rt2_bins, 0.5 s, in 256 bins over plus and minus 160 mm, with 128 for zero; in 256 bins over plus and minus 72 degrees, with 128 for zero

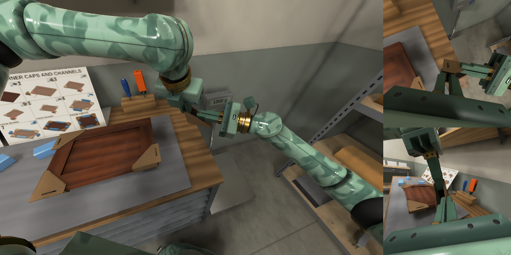R 497 56 217, 10 99 0, 92 -9 37, 2. L 478 103 244, 38 -4 -93, -12 -99 0, 10. Base. Head 12 45. Camera 159 17 492, 69 15 -71, 21 -98 0

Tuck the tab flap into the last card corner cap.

0 128 128 128 128 128 128 255 109 130 149 127 128 128 232 128 128 128 128 128
